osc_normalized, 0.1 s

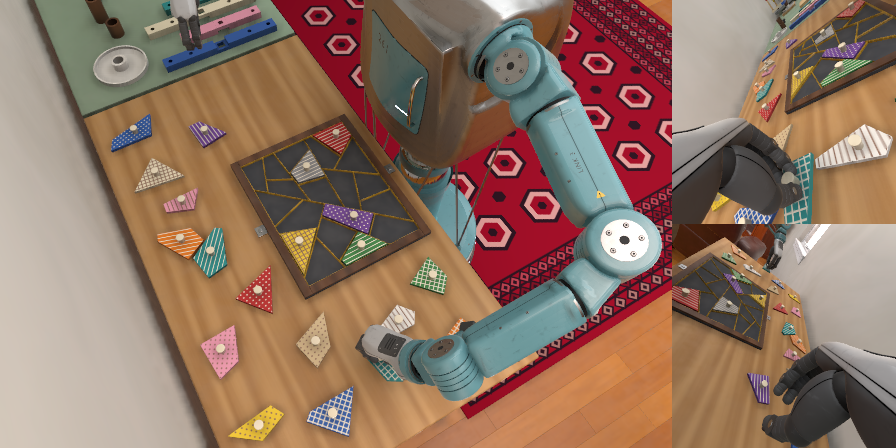R 447 -339 182, 0 0 -100, 42 91 0, 25, tips 15 27 124, 21 67 125, 4 66 125. L 438 453 67, 0 0 -100, -49 87 0, 7, tips 15 -35 124, 21 -60 125, 4 -56 125. Base. Camera 614 622 986, -22 -42 -88, -87 49 -1

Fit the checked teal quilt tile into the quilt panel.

[0.000, 0.000, 0.000, 0.000, 0.000, 0.000, 0.48, 0.000, 0.000, 0.000, 0.000, 0.000, 0.000, 0.000, 0.000, 0.000, 0.006, -0.171, 0.013, -0.003, 0.003, -0.018, 1.00, 0.000, 0.000, 0.000, 0.000, 0.000, 0.000, 0.000, 0.000, 0.000, 0.000, 0.000, 0.000]
